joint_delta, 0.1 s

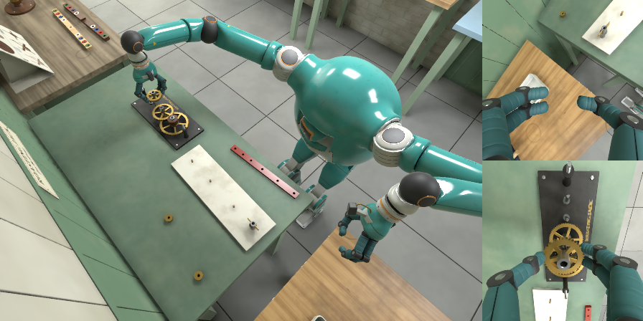R joints 103 90 -60 69 -84 105 -3, 535 -509 144, 0 1 -100, -99 -15 0, 51, tips 0 -34 145, 12 34 147, -12 35 146. L joints 105 120 -47 130 -73 75 -97, 433 339 232, 53 -8 -84, -67 -66 -35, 38, tips 0 28 130, 12 -27 130, -12 -27 130. Torso joints 378. Base. Camera 744 322 956, -31 -40 -86, -79 62 0

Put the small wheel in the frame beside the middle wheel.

R485508497451486487467486t500513497i500490498m500489498 L500500500500500500500501t500500500i500500500m500500500 B500500500
